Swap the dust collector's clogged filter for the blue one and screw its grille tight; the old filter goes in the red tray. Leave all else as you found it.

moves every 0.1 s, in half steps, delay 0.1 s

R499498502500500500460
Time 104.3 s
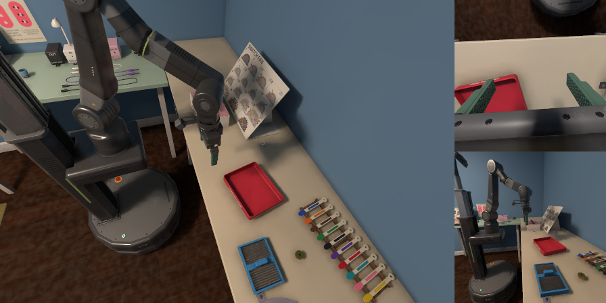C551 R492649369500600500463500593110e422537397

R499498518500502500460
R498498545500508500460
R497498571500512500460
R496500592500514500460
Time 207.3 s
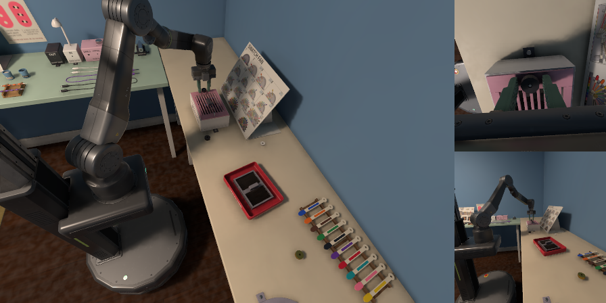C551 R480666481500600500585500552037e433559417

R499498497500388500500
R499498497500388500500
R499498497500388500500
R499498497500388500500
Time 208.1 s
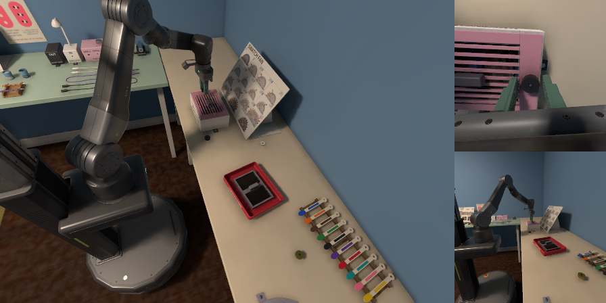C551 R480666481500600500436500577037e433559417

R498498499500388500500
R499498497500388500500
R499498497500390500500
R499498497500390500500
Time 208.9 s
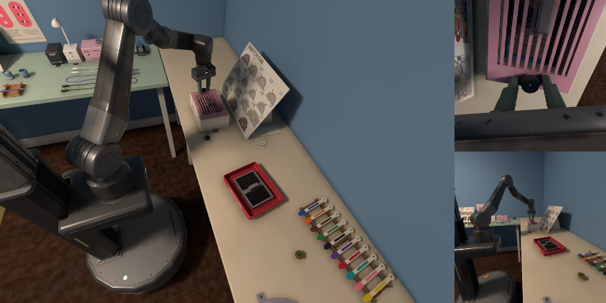C551 R480666481500600500433500425037e433559417

R498498499500396500500
R499498497501436498500
hold
R499498497500498500500
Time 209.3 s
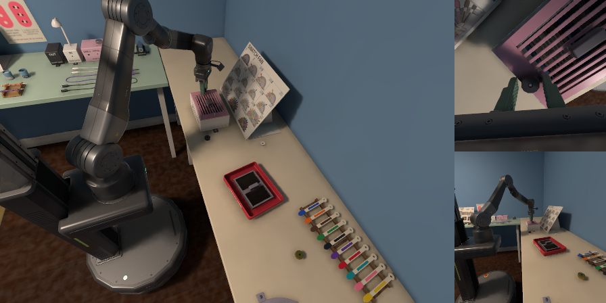C551 R480666481500600500477500403037e433559417

hold
hold
R499498497500500500463
hold
hold
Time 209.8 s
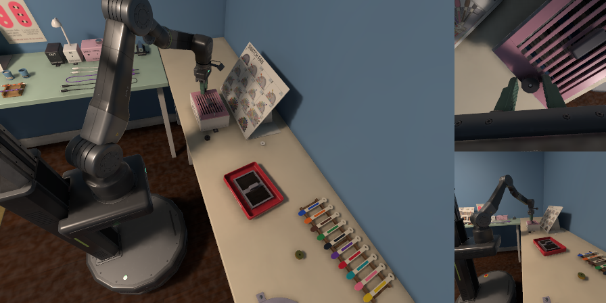C551 R480666481500600500477500403037e433559417

hold
R499498497500508500500
R499498497500548500500
R499498497500590500500
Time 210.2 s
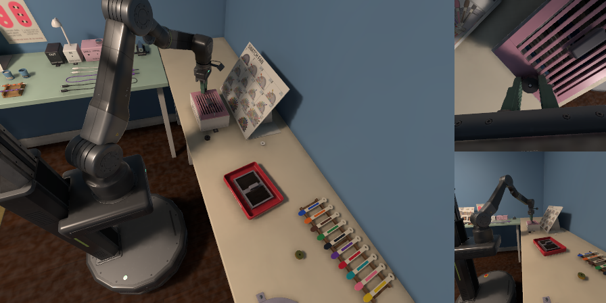C551 R480666481500600500470500405024e433559417

R498498499500608500500
R498498499501612498500
R498498499501612498500
R498498499501610498500
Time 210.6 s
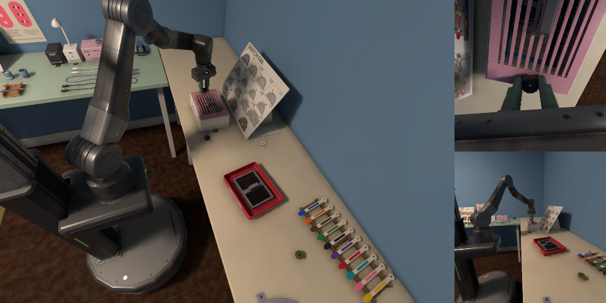C551 R480666481500600500410500457024e433559417

R499498497501610498500
R501498498501612498500
R501498498501612498500
R501498498501612498500
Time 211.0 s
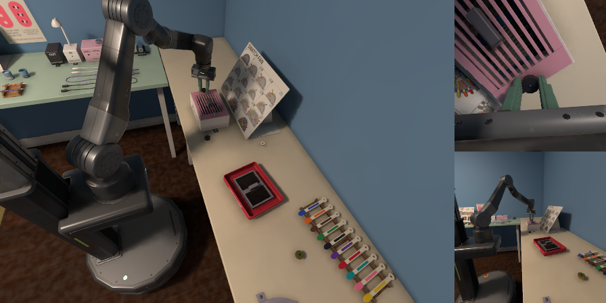C551 R480666481500600500404500530024e433559417

R501498498500612500500
R501498498500612500500
R501498498500612500500
R501498498498612499500
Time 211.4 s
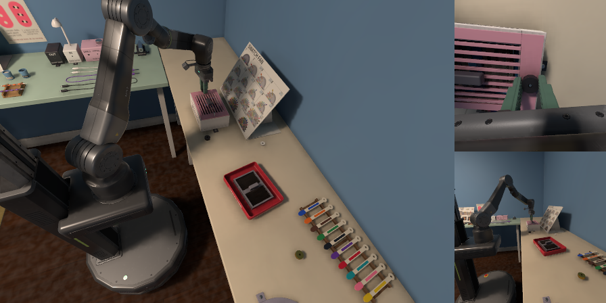C551 R480666481500600500470499595024e433559417

R499498497498612499500
R499498497500610500500
R499498497500610500500
R499498497500612500500
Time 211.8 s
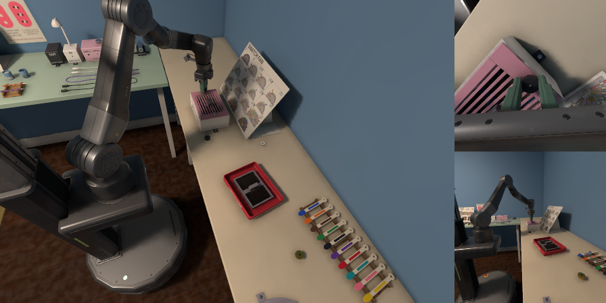C551 R480666481500600500543500590024e433559417

R499500497500612500500
R499500497500612500500
R499500497500612500500
R499500497500604500500
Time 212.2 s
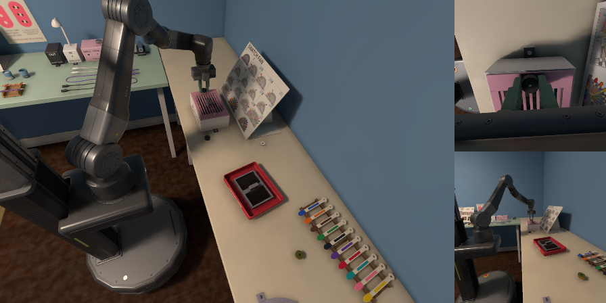C551 R480666481500600500596500527024e433559417

R499500497500564500500
R499500497500522500500
hold
hold
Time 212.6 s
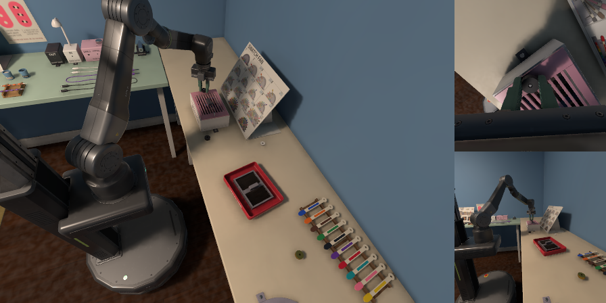C551 R480666481500600500597500477024e433559417

R499500497500500500513
hold
R499500497500498500500
hold
R499498497500492500500
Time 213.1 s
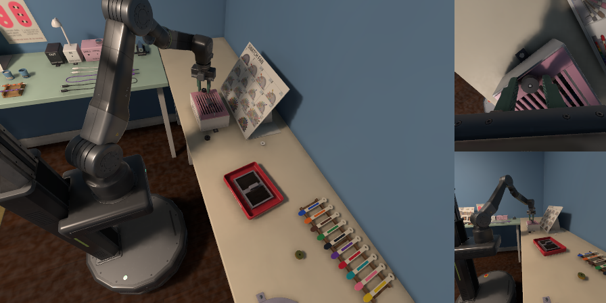C551 R480667481500600500597500477037e433559417

R499496497500452500500
R499496497500410500500
R499496497500392500500
R498496499500388500500
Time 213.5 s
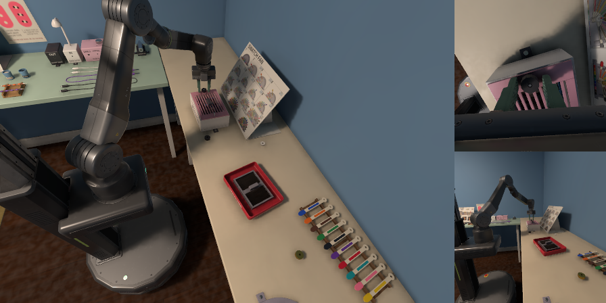C551 R480666481500600500594500533037e433559417

R498498499500388500500
R499498497500388500500
R499498497500388500500
R499498497500390500500
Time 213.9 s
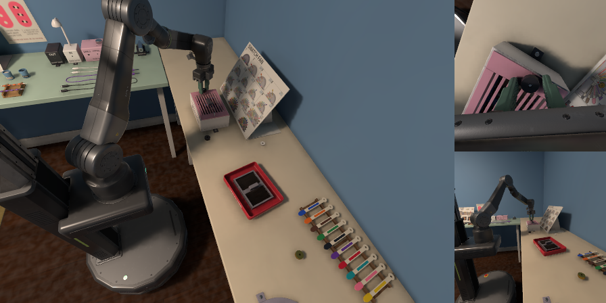C551 R480666481500600500536500593037e433559417

R499498497500390500500
R499498497500388500500
R499498497500388500500
R498498499500388500500
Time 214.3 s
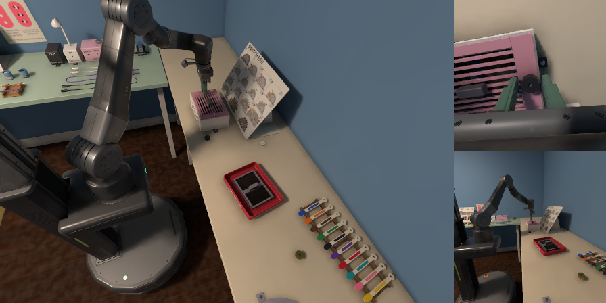C551 R480666481500600500463500593037e433559417

R498498499500388500500
R499498497500390500500
R499498497500390500500
R499498497500388500500
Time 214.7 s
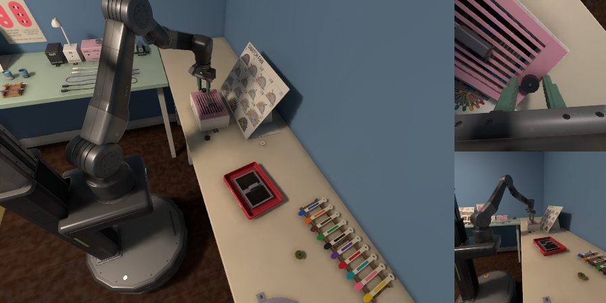C551 R480666481500600500403500523037e433559417

R499498497500388500500
R499498497500388500500
R499498497500388500500
R499498497500390500500
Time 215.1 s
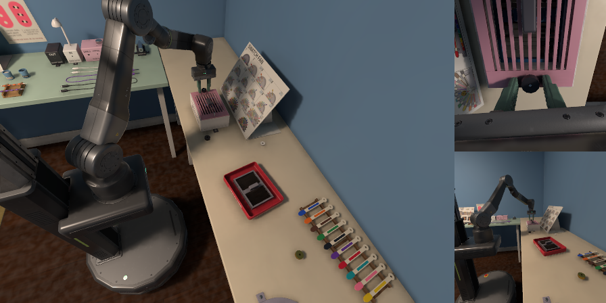C551 R480666481500600500419500441037e434559417

R499498497500390500500
R499498497501396498500
R498498499501436498500
R498498499500478500500
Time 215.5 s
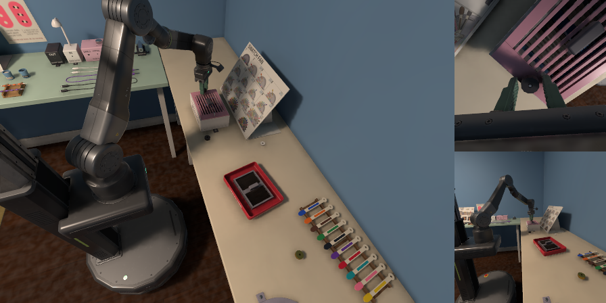C551 R480666481500600500476500403037e433559417

hold
hold
R499498497500500500463
hold
hold
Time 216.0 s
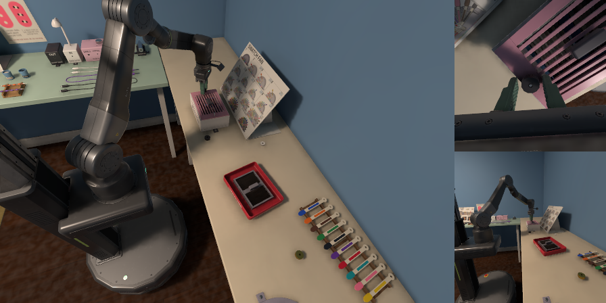C551 R480666481500600500478500403037e433559417

hold
hold
hold
R499498497501508498500
R499498497501548498500
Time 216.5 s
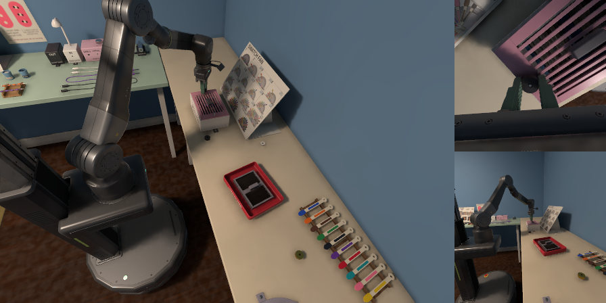C551 R480666481500600500477500403024e433559417

R499498497500590500500
R499498497501608498500
R499498497501612498500
R499498497500612500500
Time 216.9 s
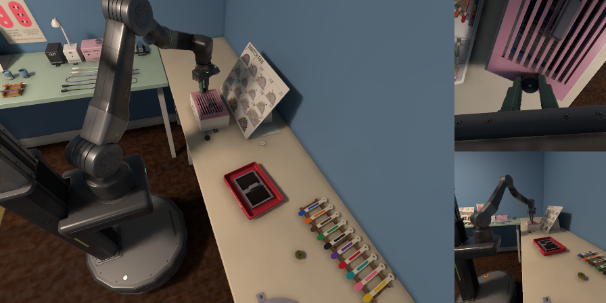C551 R480666481500600500421500438024e433559417

R499498497501612498500
R499498497501612498500
R499498497500612500500
R499498497500610500500
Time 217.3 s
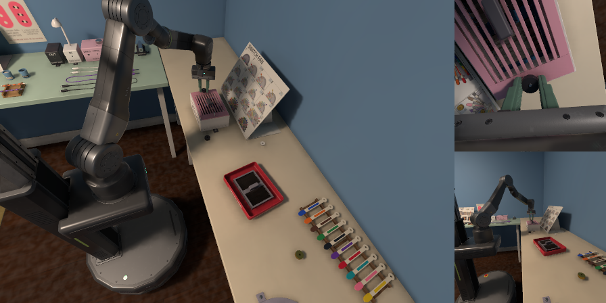C551 R480666481500600500402500520024e434559417

R499498497500610500500
R499498497500612500500
R499498497500612500500
R499498497500612500500
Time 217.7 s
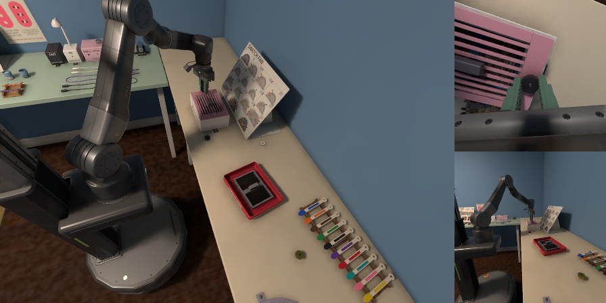C551 R480666481500600500441500581024e433559417

R499498497500612500500
R499498497500612500500
R499498497500612500500
R499498497500612500500
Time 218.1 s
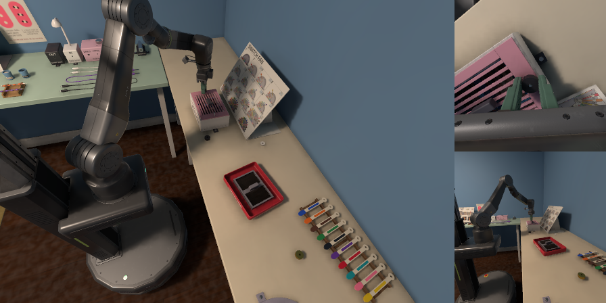C551 R480666481500600500533500594024e433559417

R499498497500612500500
R499498497500612500500
R499500497500610500500
R499500497500610500500
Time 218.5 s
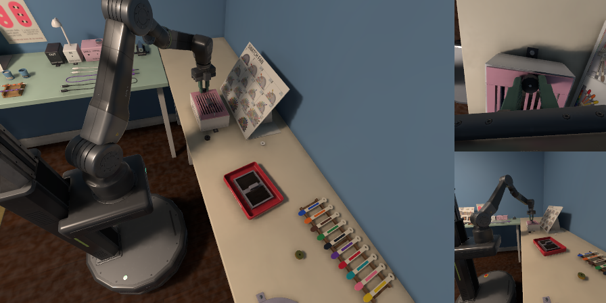C551 R480666481500600500593500537024e433559417

R499500497500604500500
R499500497500566500500
hold
hold
